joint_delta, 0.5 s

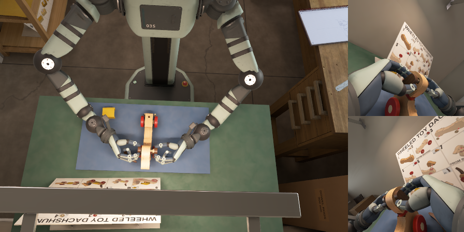R joints 72 42 59 82 -44 -10 -12, 573 -76 123, 4 100 -4, 100 -4 6, 21, tips 13 21 105, 20 54 105, 6 55 105, -8 36 47. L joints 67 31 65 75 -41 -11 -9, 577 -1 120, -5 -100 5, -100 5 -1, 21, tips 12 -21 105, 20 -54 105, 5 -56 105, -8 -36 46. Torso joints 790. Base. Camera 752 6 1065, -32 6 -95, -1 100 6

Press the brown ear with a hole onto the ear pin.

R507496499490511489510484t501523492i499491497m499488495r500500500 L511498494504513504497484t503476492i498512496m500511496r500500500 B500500500
